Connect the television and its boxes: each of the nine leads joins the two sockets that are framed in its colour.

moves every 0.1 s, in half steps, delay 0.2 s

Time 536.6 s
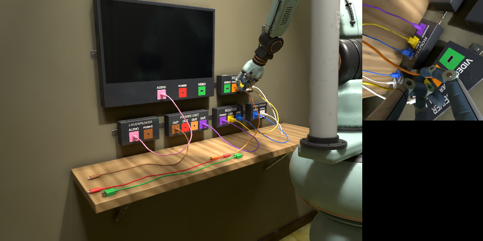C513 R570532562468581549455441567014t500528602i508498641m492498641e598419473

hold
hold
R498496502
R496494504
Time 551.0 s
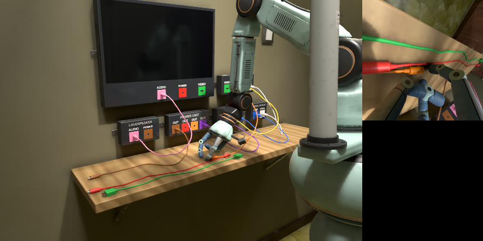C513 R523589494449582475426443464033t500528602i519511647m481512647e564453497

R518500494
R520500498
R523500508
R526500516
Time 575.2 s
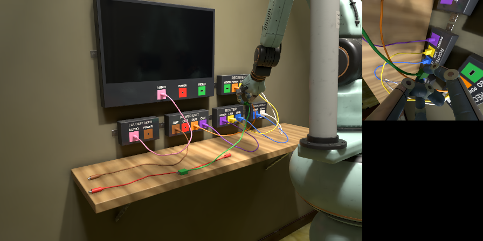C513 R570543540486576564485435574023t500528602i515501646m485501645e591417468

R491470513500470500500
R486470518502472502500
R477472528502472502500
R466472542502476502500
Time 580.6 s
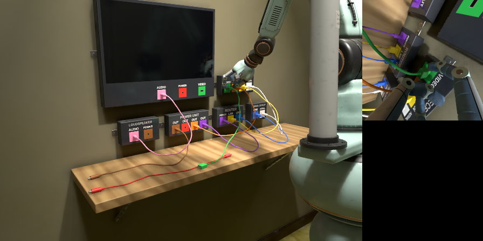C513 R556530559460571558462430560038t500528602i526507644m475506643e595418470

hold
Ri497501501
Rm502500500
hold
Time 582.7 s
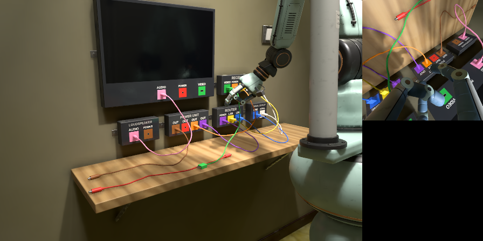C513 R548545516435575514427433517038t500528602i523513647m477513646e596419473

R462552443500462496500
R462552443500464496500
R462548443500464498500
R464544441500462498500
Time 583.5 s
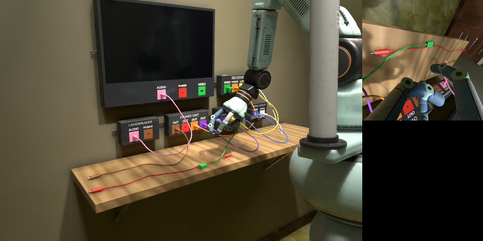C513 R532566490441578479427437474038t500528602i523513647m477513646e577433487

R469542449500464500500
R467550453500466500500
R473552469500476500500
R481546488500488502500
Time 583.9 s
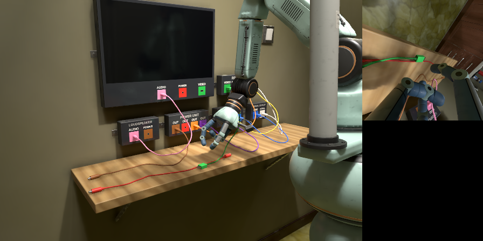C513 R525574478449578463437437455038t500528602i523513647m477513646e566441488

R492528499
R498508500500500500500
hold
hold
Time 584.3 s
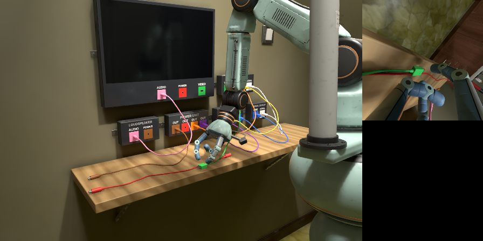C513 R520584473454578457443437447038t500528602i523513647m477513646e558450491

R500500500
R500500496
R497500492
R495500490
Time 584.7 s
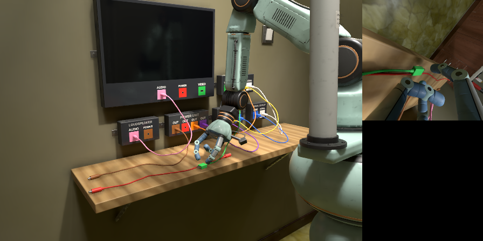C513 R520584473454578457443437447038t500528602i523513647m477513646e558450491

R495500488
R497502488
R497502490500502500500
R497502490
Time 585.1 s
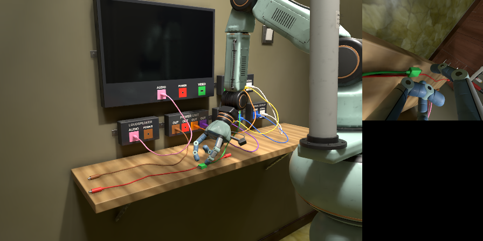C513 R519584471454578458443437447038t500528602i523513647m477513646e557450490

R497500488
R495502488
R495504490
R495504492500502500500
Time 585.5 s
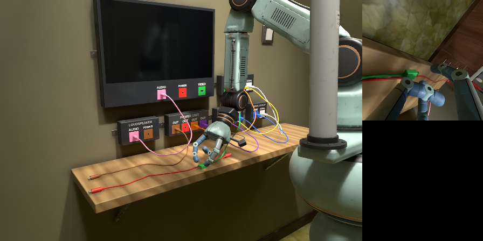C513 R519584469453578458442437448038t500528602i523513647m477513646e556450488

R497504490
R497504490
R497506492
R497508492500502500500
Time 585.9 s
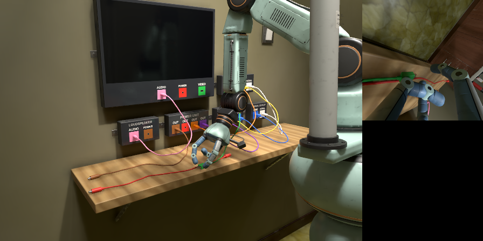C513 R518585466453578458442437448038t500528602i523513647m477513646e554450487

R497510494
R498510496
R500510498
R500510500
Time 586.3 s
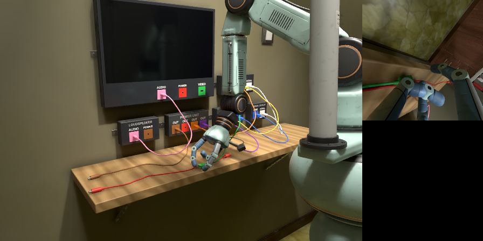C513 R517587465453578459441437449038t500528602i523513647m477513646e553452487

R500510500
R500510500
R500512500
R500512500
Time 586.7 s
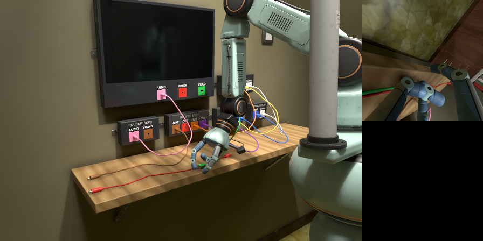C513 R517589465453578459441437449038t500528602i523513647m477513646e552454488

R500500500m499500501
Rm498498502
Rm498497501
R500500500m500498500
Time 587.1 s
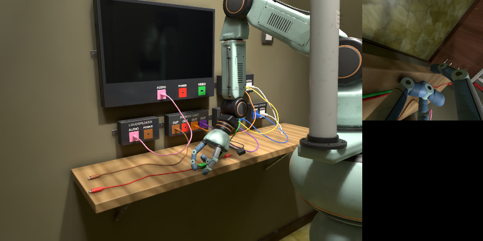C513 R517590465452578459442437449038t500528602i523513647m477514647e551455489

Rm500498500
Rm500497499
Rm501497499
R500500500m501496498
hold
R497500506
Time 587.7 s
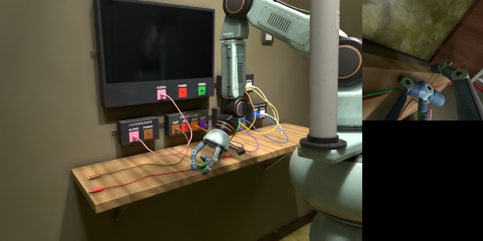C513 R517590465453578459442437449038t500528602i523513647m477513647e551455488

R495500515m500499500
R496500519m499501501
R498500520m498503503
R502500522m497505503
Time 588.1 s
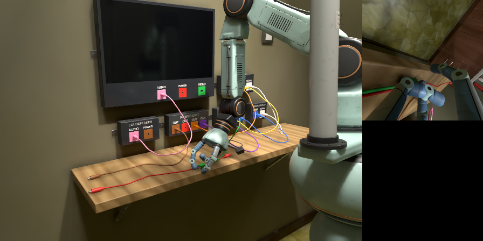C513 R516590467453578459442437449037t500528602i523513647m478511645e552455489

R506500521m499502501
R510500521m501500499
R514500519m501498499
R516500517
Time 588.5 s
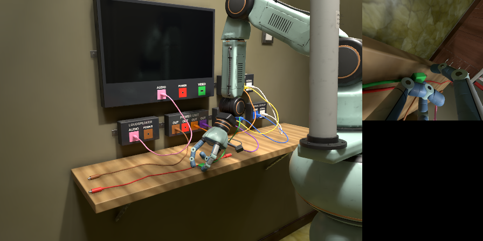C513 R517590472453578459442437449039t500528602i523513647m476515648e554455491

R516500517
R511498513
R509498509
R505500506
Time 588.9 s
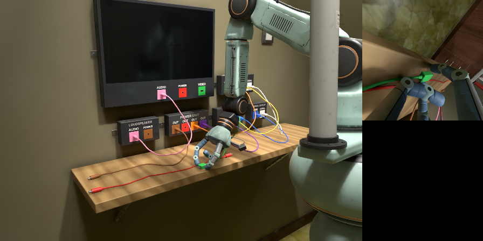C513 R520590475453578459442437449038t500528602i523513647m477513647e557455494

R502500502
hold
hold
Ri494496500m507496500
Ri485491497m516491497
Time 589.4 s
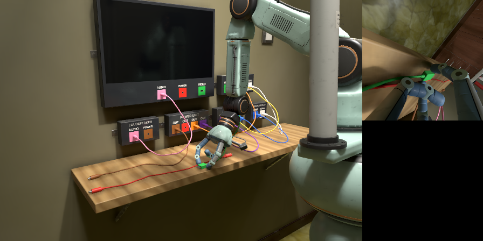C513 R521589476453578459441437449038t500528602i523513647m477513647e558455495

Ri484491496m516491496
Ri484491494m517490493
Ri482490492m519488490
hold
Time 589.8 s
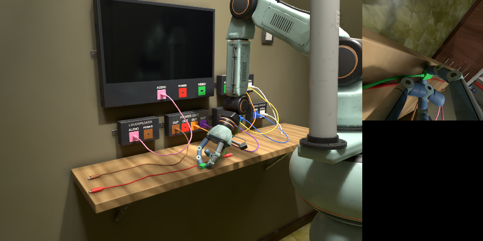C513 R521589476453578459442437449027t500528602i515508647m484509647e558455494

Ri482492492m519491491
hold
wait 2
R501480506500506498500
R501454510500514498500
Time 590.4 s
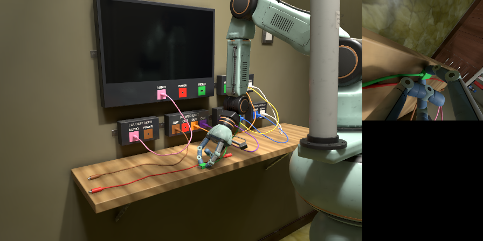C513 R521589476452577459442437449025t500528602i515507647m485507647e558455494

R504444516500522500500
R506448521500530500500
R505456528500536500500
R503462528500536500500
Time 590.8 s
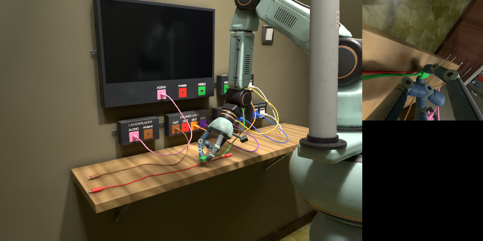C513 R522581478449578463437437455023t500528602i515502647m485502647e562447491

R503470526500534500500
R503472526500536500500
R503470528500536502500
R501470528500536502500
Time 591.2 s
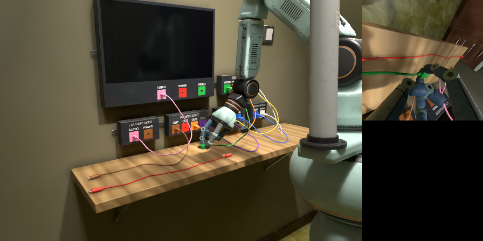C513 R522572485441578478427437473023t500528602i515502647m485502647e568438487

R499470530500536500500
R499468530500536500500
R497464530500536502500
R495460533500536502500
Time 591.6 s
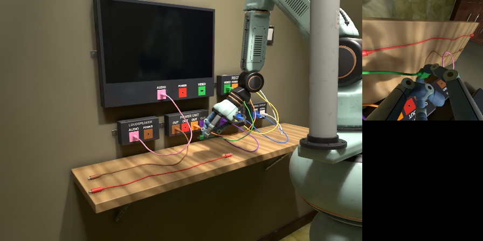C513 R522566492437577495423437494023t500528602i515502647m485502647e572432482

R495456533500536502500
R495452535500536502500
R498450536502536502500
R500448538502536502500
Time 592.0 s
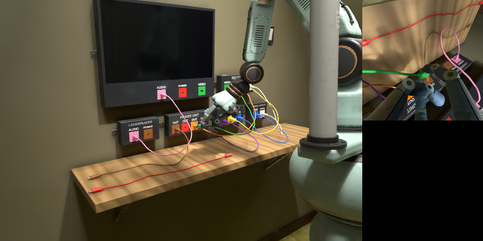C513 R522557499437577512425436516023t500528602i515502647m485502647e575426474

R506450536500534502500
R512452535502534502500
R519456534502536502500
R526458536502536500500
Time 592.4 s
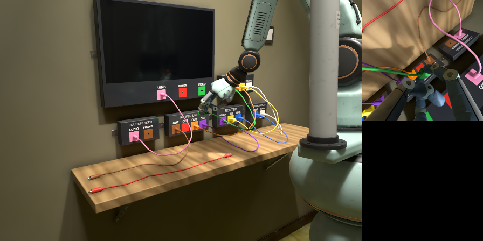C513 R522546508441576529433434535023t500528602i515502647m485502647e581419465

R530462539502536500500
R528466543502536500500
R520468558500536500500
R511472569500532500500
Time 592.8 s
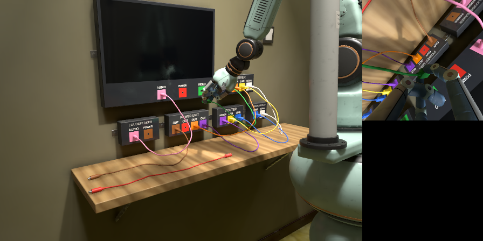C513 R528537516451575545445433551023t500528602i515502647m485502647e587414457

R496482565500522500500
R485494550500510500500
R487500527
R497500508502502500500
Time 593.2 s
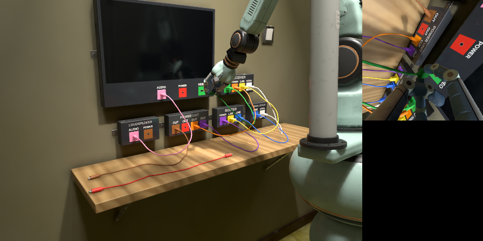C513 R530531529462575554457434561023t500528602i515502647m485502647e588414457

hold
hold
hold
hold
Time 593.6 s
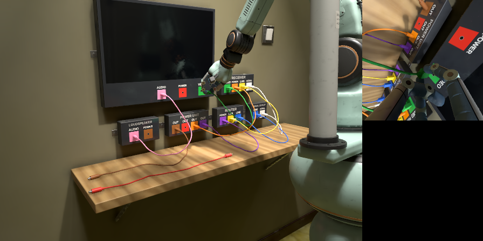C513 R529531533463575555458433562023t500528602i515502647m485502647e586415459

R497498506
R493496511498500502500
R491496513
R493496513498500502500
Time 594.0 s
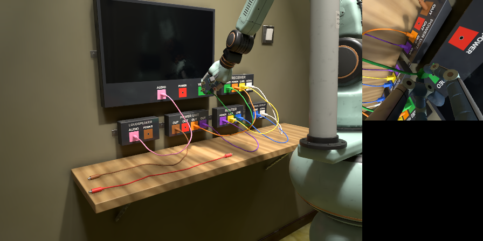C513 R529531533463574555458433562023t500528602i515502647m485502647e586415459

R493496511500498502500
R495498509
R495500507
R495500507
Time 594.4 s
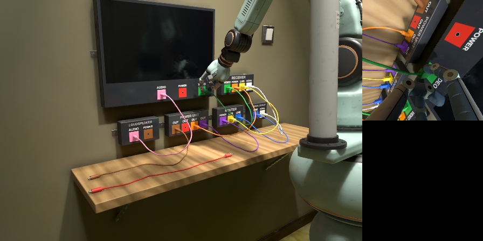C513 R527530536461574555459433562023t500528602i515502647m485502647e586416461

R495500509
R493502511
R493502511
R491502511
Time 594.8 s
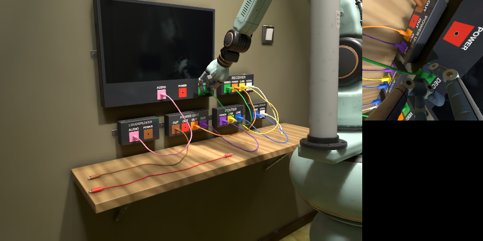C513 R526530537461574555459433562023t500528602i515500646m485500646e585416461

hold
R495502509
hold
hold
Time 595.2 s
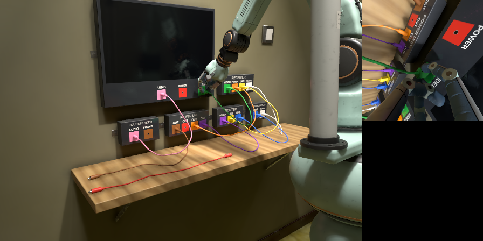C513 R526530538461574554459433562023t500528602i515497645m485497645e585417462

hold
R493500511
R489500513
R487500515
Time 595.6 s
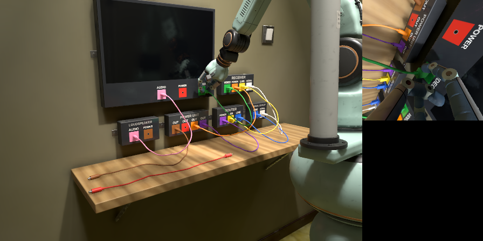C513 R526530538461574554459433562023t500528602i515497645m485497645e585416462

R488500517
hold
hold
R500502500
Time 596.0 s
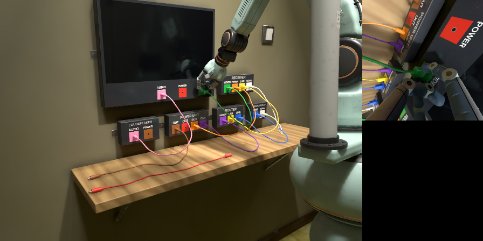C513 R524529540461574554459433562024t500528602i515497645m485495644e584417463

R503502494
R507502489
R507502489
R505502491
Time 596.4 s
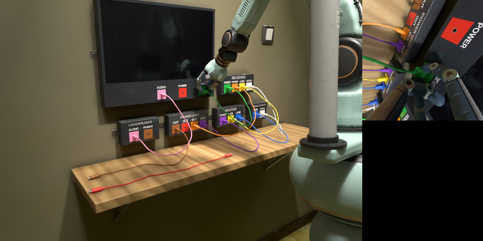C513 R525530539461574555459433562023t500528602i516500647m485499646e584417462

R503500494
hold
hold
hold
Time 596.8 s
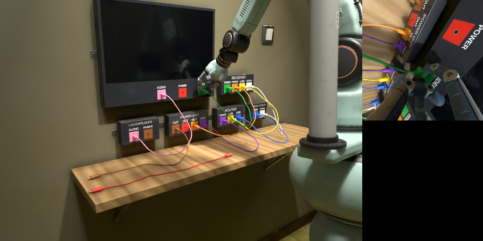C513 R525530538461574555459433562023t500528602i516502647m485501646e585416462

Ri494500497m505501497
Ri510505500m488507499
Ri511507499m490506498
Ri511507499m490506498
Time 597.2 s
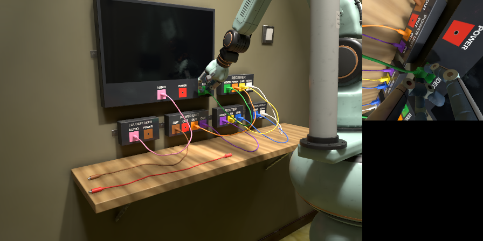C513 R526530538461574555459433562024t500528602i516502647m484501646e585416462

Ri503504500m498504501
Ri496502500m503503502
Ri493501501m506503503
Ri494501500m505502501
